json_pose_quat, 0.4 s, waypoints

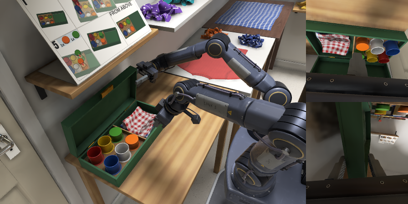R 673 14 192, 22 97 4, -96 23 -19, 49. L 425 226 190, 54 0 -84, 0 100 0, 0. Base. Camera 93 744 802, 42 -65 -64, -87 -49 -8
{"right": {"position": [0.673, 0.014, 0.192], "rotation": [0.605, -0.480, 0.498, 0.396], "gripper": 0.049}, "left": {"position": [0.425, 0.226, 0.190], "rotation": [0.282, -0.001, 0.959, 0.000], "gripper": 0.000}, "base": [0.000, 0.000, 0.000]}

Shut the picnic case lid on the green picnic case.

{"right": {"position": [0.661, 0.014, 0.194], "rotation": [0.609, -0.513, 0.464, 0.388], "gripper": 0.048}}
